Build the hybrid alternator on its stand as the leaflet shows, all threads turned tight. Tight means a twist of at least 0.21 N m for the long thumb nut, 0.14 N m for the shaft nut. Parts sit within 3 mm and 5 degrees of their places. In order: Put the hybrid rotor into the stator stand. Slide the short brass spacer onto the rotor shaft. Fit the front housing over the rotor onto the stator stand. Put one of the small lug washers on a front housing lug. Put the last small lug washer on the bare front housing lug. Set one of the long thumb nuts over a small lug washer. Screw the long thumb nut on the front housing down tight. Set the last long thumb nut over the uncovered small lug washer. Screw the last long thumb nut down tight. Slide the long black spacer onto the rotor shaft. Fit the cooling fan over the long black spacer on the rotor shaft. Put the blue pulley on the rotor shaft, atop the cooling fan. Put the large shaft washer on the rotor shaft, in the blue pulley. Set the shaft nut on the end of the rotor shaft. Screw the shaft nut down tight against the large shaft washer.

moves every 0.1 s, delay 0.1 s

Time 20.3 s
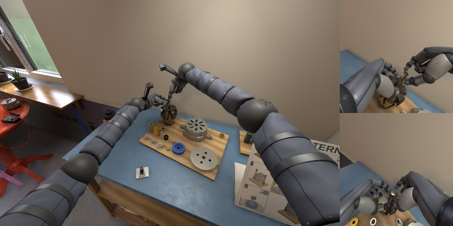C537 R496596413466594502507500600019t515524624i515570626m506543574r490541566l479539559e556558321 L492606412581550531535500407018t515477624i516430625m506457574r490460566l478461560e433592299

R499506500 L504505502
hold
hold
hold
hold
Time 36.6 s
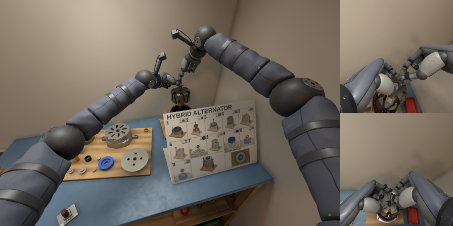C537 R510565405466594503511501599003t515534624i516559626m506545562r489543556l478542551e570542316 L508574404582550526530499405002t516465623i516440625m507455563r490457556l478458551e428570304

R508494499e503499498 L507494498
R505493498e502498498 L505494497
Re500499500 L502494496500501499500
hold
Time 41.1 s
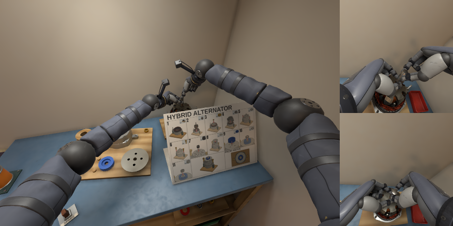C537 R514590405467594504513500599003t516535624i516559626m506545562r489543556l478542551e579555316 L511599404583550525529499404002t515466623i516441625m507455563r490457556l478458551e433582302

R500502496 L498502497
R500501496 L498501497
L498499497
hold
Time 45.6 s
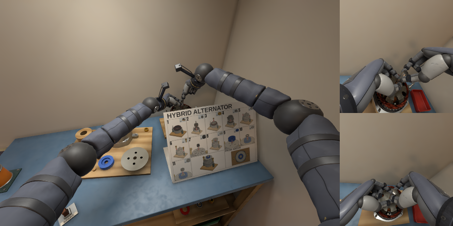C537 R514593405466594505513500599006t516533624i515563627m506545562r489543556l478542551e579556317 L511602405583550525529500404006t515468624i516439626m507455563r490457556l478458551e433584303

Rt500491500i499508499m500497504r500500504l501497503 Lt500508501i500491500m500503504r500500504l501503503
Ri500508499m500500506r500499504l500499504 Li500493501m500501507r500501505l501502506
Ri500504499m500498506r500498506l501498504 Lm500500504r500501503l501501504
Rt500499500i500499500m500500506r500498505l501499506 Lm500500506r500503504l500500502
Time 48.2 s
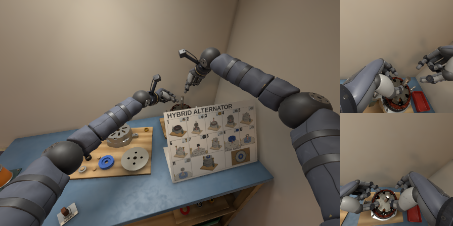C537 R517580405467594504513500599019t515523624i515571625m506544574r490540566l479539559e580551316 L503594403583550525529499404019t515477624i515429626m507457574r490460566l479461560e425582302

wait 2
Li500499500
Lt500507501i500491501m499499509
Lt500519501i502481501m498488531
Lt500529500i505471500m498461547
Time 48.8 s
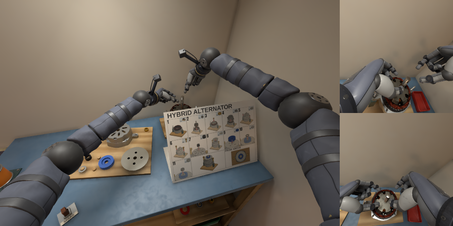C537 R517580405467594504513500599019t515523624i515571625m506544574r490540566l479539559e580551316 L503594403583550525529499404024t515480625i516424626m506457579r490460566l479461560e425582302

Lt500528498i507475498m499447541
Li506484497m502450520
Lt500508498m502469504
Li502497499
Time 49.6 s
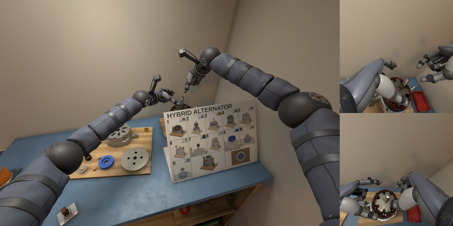C537 R517579405467594504513500599019t515523624i515571625m506544574r490540566l479539559e579550316 L503594403583551525529500404093t515507624i524400626m506399625r490460566l479461560e425582302

R486472489504501499500e500484498 L488511493503498507500t500488500i500511500m500513500
R480466482507502498500e501482497 L481516490504498509500t500488500i500513500m500513500
R474466473509502498500e503482496 L476520488505499512500t500487500i500513500m500512500
R472471467509502498500e502483496 L473522489506500515500t500488500i500512500m500512500
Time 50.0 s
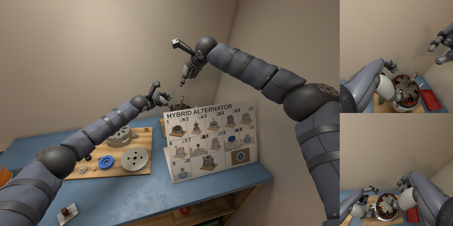C537 R510567400468594513515492598019t515523624i515571625m506544574r490540566l479539559e579544316 L496600400575559529531508405061t515492624i524416625m506415625r490460566l479461560e420584300

R472477463509501497500 L473523490505501517500t500498500i500501500m500501500
R473484461509500497500 L473523491504503517500t501487498i499506499m500506499r500499498l500499498e478498492
R475490460509499497500 L474522492503505517500t500498500i500503500m500505500r500499500l500499500e480493494
R476496460508498496500 L475520493502507517500t500497500m500505500e482490495
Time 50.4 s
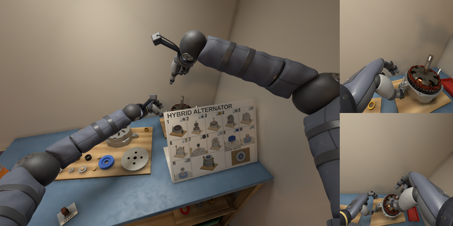C537 R498557383472592527516477596019t515523624i515571625m506544574r490540566l479539559e580538314 L483611396559574532524522405042t515481624i523424625m506422625r490460565l479461559e410586295

R478499461508498495500 L477519494501508517500t500498500i500501500m500501500r500500501l500500501
R480503462508497495500 L478518495499508516500t501483496i499508498m500507498r500500498l500500498
R482507464507496495500 L480516496497508516500t500498500i500502500m500502500r500501500l500501500
R484510466506496494500e490493501 L482514497496509516500t499504501i500498501m500500501
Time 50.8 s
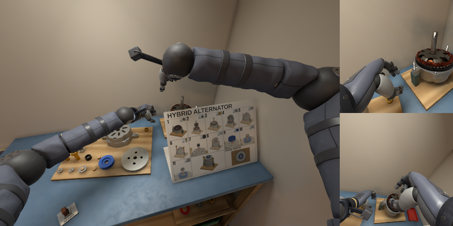C537 R489557366477590538510463592019t515523624i515571625m506544574r490540566l479539559e578535314 L473620393542587526507526404027t516472623i523430624m506428624r490459565l479460559e404581294

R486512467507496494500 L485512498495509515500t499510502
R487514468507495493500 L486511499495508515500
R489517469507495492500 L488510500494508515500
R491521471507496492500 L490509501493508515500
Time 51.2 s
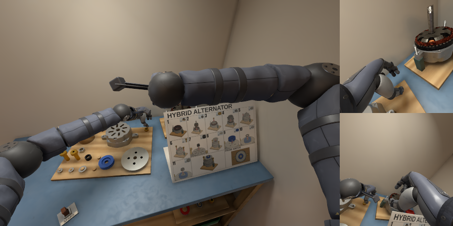C537 R484563352483587547500452588019t515523624i515571625m506544574r490540566l479539559e574533315 L465626391523596514489517402038t515480624i523426626m506427625r490460566l479461559e403575296

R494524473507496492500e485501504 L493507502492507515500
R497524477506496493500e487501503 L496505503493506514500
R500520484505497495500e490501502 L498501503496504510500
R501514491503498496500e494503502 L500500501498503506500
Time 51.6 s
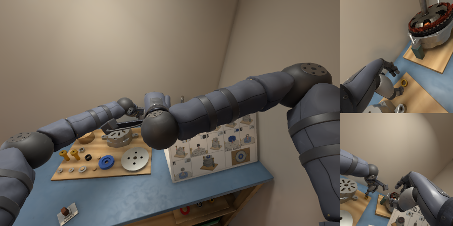C537 R482573341489583555489444582019t515523624i515571625m506544574r490540566l479539559e567533316 L462629392504600502477503403039t515480624i523426626m506426625r490460566l479461559e410570300

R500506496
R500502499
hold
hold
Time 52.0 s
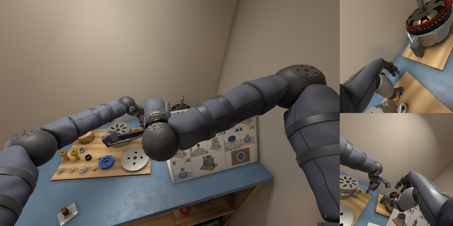C537 R482576340491582557487443581019t515523624i515571625m506544574r490540566l479539559e565534317 L461629392500600501475501403039t515480624i523426626m506426625r490460566l479461559e412570301

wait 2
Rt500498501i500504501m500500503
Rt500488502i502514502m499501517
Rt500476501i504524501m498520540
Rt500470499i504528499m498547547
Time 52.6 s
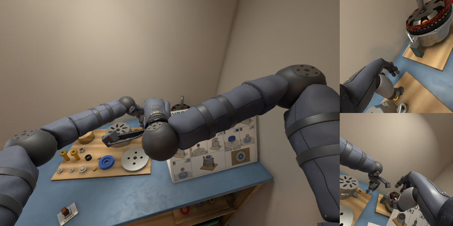C537 R482576340491582557487443581030t515517626i516579627m506543584r490540566l479539559e566534317 L461629392500600501475501403039t515480624i523426626m506426625r490460566l479461559e412570301

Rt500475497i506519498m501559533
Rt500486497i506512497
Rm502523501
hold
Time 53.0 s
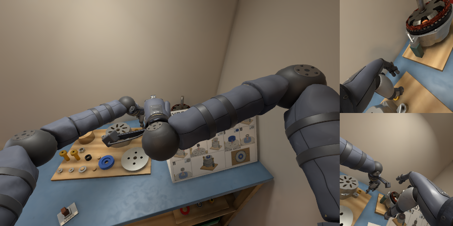C537 R482576340491582557487443581096t515489623i523603625m506601626r490540566l479539559e566534317 L461629392500600501475501403039t515480624i523426626m506426625r490460566l479461559e412570301

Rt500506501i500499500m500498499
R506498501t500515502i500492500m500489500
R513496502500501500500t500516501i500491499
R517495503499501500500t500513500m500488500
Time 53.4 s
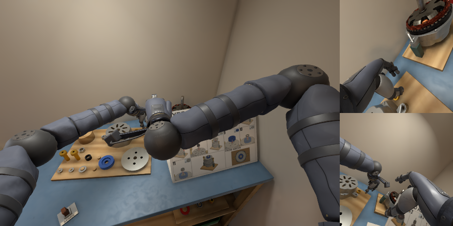C537 R484575340491582557487443581085t515497625i523596627m506598626r490540566l479539559e567534316 L461629392500600501475501403039t515480624i523426626m506426625r490460566l479461559e412570301

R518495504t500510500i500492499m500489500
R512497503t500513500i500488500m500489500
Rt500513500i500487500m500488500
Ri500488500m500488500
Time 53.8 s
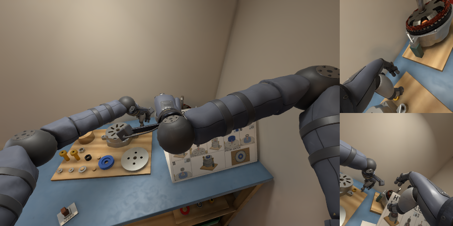C537 R490574342491582556487443581057t515513625i523584625m506585626r490540566l479539559e574534315 L461629392500600501475501403039t515480624i523426626m506426625r490460566l479461559e412570301

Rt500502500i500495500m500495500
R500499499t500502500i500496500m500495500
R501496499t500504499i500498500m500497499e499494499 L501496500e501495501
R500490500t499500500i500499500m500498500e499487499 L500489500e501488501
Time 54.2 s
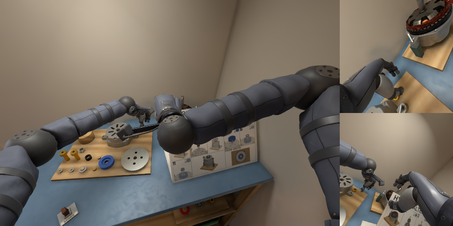C537 R490573341491583556487443582042t515519625i523575625m506576626r490540566l479539559e574534315 L461629392500600501475501403039t515480624i523426626m506426625r490460566l479461559e412570301

R500482500t500505499i500497500m500497499e500482500 L500482500e501482500
R500476499t500499500i500499500m500499500e500478500 L499476500e500478500
R500472499e500475499 L500472500e500475500
R500475500m500501500e500476499 L500475499e500476500
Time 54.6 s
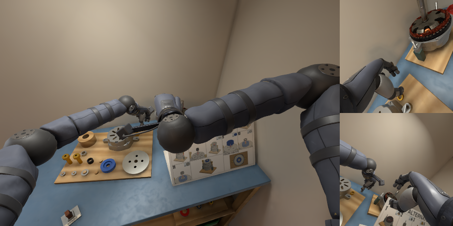C537 R490573341491583556487443582037t515522624i523573625m506573625r490540566l479539559e574535314 L461628392500600501475501403039t515480624i523426626m506426625r490460566l479461559e412570301

R500477500i500501500e500478500 L500478499e500478500
R500478500e500478500 L500478500e500478500
R500479500e500478500 L500478500e501478500
R500483500e499480501 L500483500e501480500
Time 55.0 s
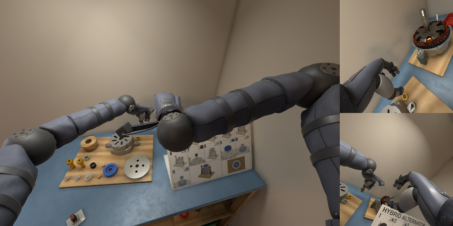C537 R490572341491582556487443581039t515520624i523574625m506574625r490540566l479539559e574534314 L461627392500600501475501403039t515480624i523426626m506426625r490460566l479461559e412570301

R500490500e499487501 L500490500e502487500
hold
hold
hold
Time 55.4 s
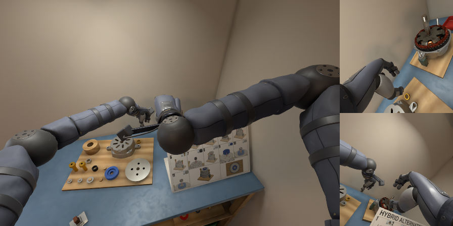C537 R490574342491582556487443581039t515520624i523574625m506574625r490540566l479539559e574534315 L461629392500600501475501403039t515480624i523426626m506426625r490460566l479461559e412569301

hold
hold
B500500502
B500500508
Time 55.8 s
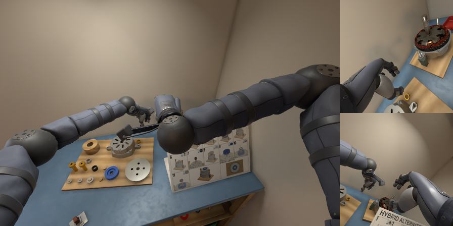C537 R490574342491582556487443581039t515520624i523574625m506574625r490540566l479539559e574534315 L461629392500600501475501403039t515480624i523426626m506426625r490460566l479461559e412569301

B500500516
B500500525
R498500499 L498500499 B500500534
B500500541
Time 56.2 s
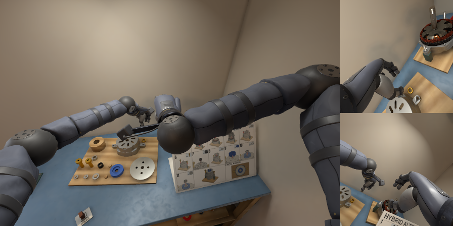C537 R490574342491582556487443581039t515520624i523574625m506574625r490540566l479539559e575534313 L461629392500600501475501403039t515480624i523426626m506426625r490460566l479461559e413569302

R498500499 L498500499 B500500548
B500500554
L499500500 B500500561
R499499500 B500500566
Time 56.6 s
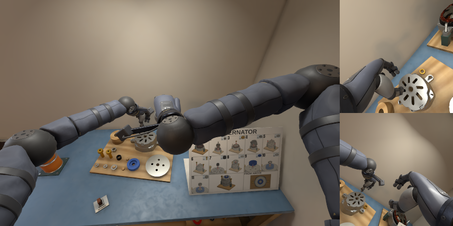C537 R489574341491582556487443581039t515520624i523574625m506574625r490540566l479539559e576534313 L461629392500600501475501403039t515480624i523426626m506426625r490460566l479461559e414569303

B500500570
L499499499500499500500 B500500574
L499499499 B500500577
B500500579
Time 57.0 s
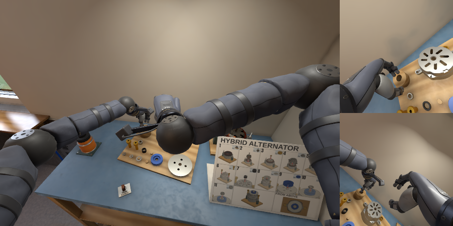C537 R489574341491583556487444582039t515520624i523574625m506574625r490540566l479539559e577534312 L461629392500600501476501403039t515480624i523426626m506426625r490460566l479461559e415569303

B500500580
B500500581
B500500580
B500500578
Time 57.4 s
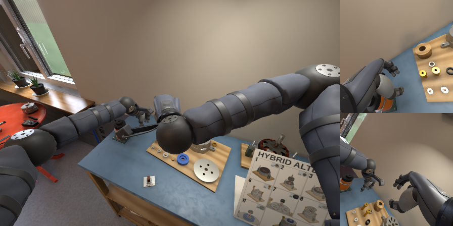C537 R489574341491583556487444582039t515520624i523574625m506574625r490540566l479539559e577534312 L461629392500600501476501403039t515480624i523426626m506426625r490460566l479461559e415569303

R500500499 B500500576
B500500573
B500500568
B500500563
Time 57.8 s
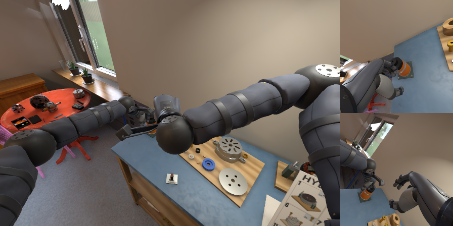C537 R489574341491582556487443581039t515520624i523574625m506574625r490540566l479539559e576534313 L461629392500600501476501403039t515480624i523426626m506426625r490460566l479461559e414569303

B500500558
B500500551
L501500500 B500500544
L502500500 B500500537
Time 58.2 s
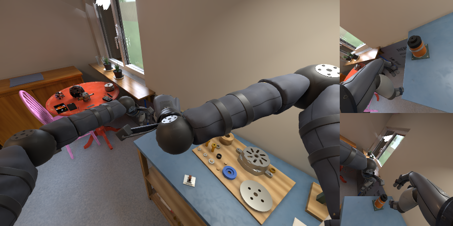C537 R489574341491582556487443581039t515520624i523574625m506574625r490540566l479539559e576534313 L461629392500600501476501403039t515480624i523426626m506426625r490460566l479461559e414569302

R502499500 B500500529
B500500521
L502499500500501500500 B500500512
R502500499 B500500505
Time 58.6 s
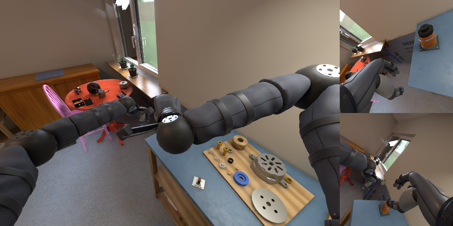C537 R489574342491582556487443581039t515520624i523574625m506574625r490540566l479539559e575534314 L461629392500600501475501403039t515480624i523426626m506426625r490460566l479461559e413569301

L502500500
hold
hold
hold
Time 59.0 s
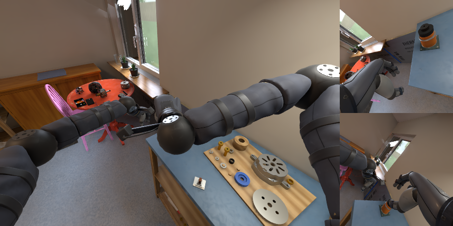C537 R490574341491582556487443581039t515520624i523574625m506574625r490540566l479539559e574534315 L461629392500600501475501403039t515480624i523426626m506426625r490460566l479461559e412570301

R500501501
R504504509497503501500
R511509519493506501500
R524514524490508501500
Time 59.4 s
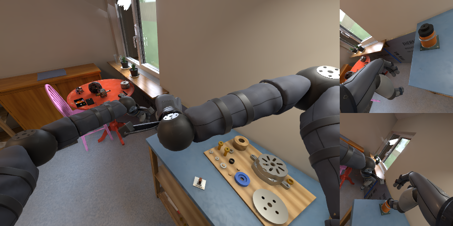C537 R491575344493584553490446584039t515520624i523574625m506574625r490540566l479539559e575534315 L461629392500600501475501403039t515480624i523426626m506426625r490460566l479461559e413570301

R536518523489509502500e529509492
R543519518490509502500
R547518513492508501500
R548518509493506501500
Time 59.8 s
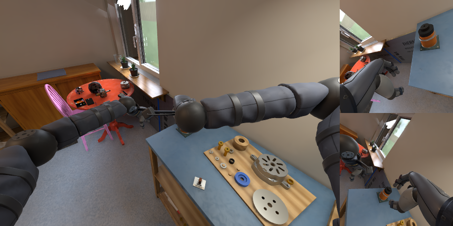C537 R507583353497592540503460592039t515520624i523574625m506574625r490540566l479539559e587539312 L461629392500600501475501403039t515480624i523426626m506426625r490460566l479461559e412569301

R548519506493506501500e537510479
R548518504494506501500e536508476
R548517503495505500500e535510474
R549518501495504500500e534511471
